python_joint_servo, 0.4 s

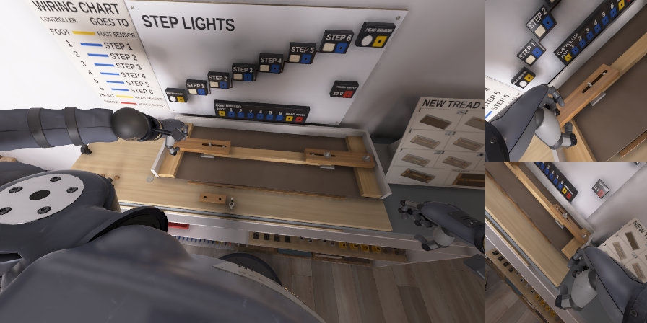R joints 62 90 -80 130 73 -40 9, 405 -301 992, 0 0 -100, 82 57 0, 22, tips 17 21 107, 17 72 108, 6 44 74, -10 40 66, -21 39 59. L joints 65 102 -90 137 39 -49 67, 374 395 986, 0 0 -100, -98 -18 0, 22, tips 16 -22 106, 17 -72 107, 6 -44 74, -10 -41 66, -21 -39 60. Torso joints 770. Base. Head 26 56. Camera 114 31 1469, 50 25 -83, 44 -90 0
right.servo_j([1.091, 1.572, -1.400, 2.262, 1.271, -0.695, 0.158])
right.gripper.move(0.022)
right.move_thumb(0.017, 0.021, 0.107)
right.move_index(0.017, 0.072, 0.108)
right.move_middle(0.006, 0.044, 0.074)
right.move_ring(-0.010, 0.040, 0.066)
right.move_little(-0.021, 0.039, 0.059)
left.servo_j([1.142, 1.777, -1.569, 2.390, 0.681, -0.863, 1.172])
left.gripper.move(0.022)
left.move_thumb(0.016, -0.022, 0.106)
left.move_index(0.017, -0.072, 0.107)
left.move_middle(0.006, -0.044, 0.074)
left.move_ring(-0.010, -0.041, 0.066)
left.move_little(-0.021, -0.039, 0.060)
torso.move(0.770)
base.move(0.000, 0.000, 0.000)
head.move(0.455, 0.977)

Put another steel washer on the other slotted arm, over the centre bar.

right.servo_j([1.090, 1.572, -1.401, 2.263, 1.268, -0.694, 0.159])
right.move_thumb(0.016, 0.021, 0.107)
right.move_little(-0.022, 0.039, 0.059)
left.servo_j([1.130, 2.062, -1.735, 2.377, 0.612, -0.618, 1.140])
left.move_thumb(0.017, -0.021, 0.107)
left.move_index(0.017, -0.073, 0.107)
head.move(0.452, 0.978)
